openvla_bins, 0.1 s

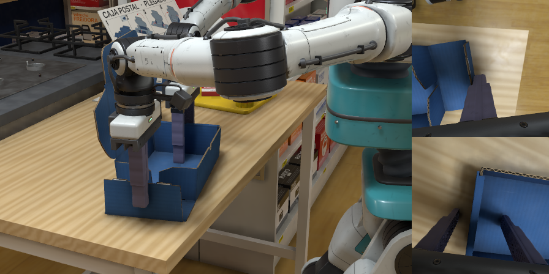R -50 31 1356, 0 94 34, -21 33 -92, 79. L -116 110 1057, 1 93 36, -22 35 -91, 0. Base. Camera 533, -1 -93 -36

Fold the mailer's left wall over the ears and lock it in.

128 128 128 128 128 128 159 128 120 127 128 128 129 32 128 128 128
